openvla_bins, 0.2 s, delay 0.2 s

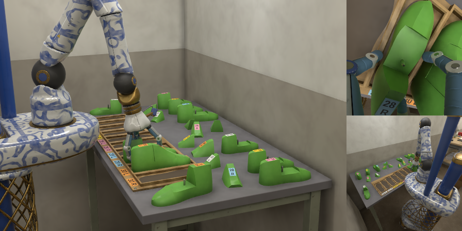R -96 127 1651, 24 93 27, 31 19 -93, 81, tips 0 -51 147, 39 23 147, -46 19 146. Base. Camera 1456, -2 -96 -27

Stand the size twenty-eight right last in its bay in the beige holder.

128 128 128 128 128 128 142 128 117 129 128 128 128 127 125 130 128 128 128
